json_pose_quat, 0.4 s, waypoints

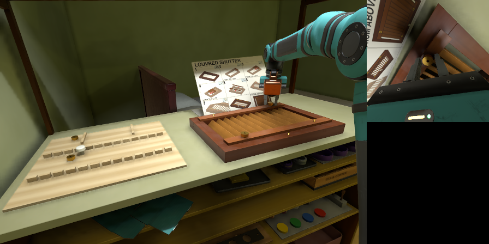R 829 -116 66, 0 0 -100, -45 -89 0, 35. Base. Camera -43 322 346, 93 -2 -37, -4 -100 -7
{"arm": {"position": [0.829, -0.116, 0.066], "rotation": [0.001, -0.973, 0.230, 0.002], "gripper": 0.035}, "base": [0.000, 0.000, 0.000]}

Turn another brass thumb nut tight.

{"arm": {"rotation": [0.000, -0.929, 0.371, 0.003], "gripper": 0.021}}
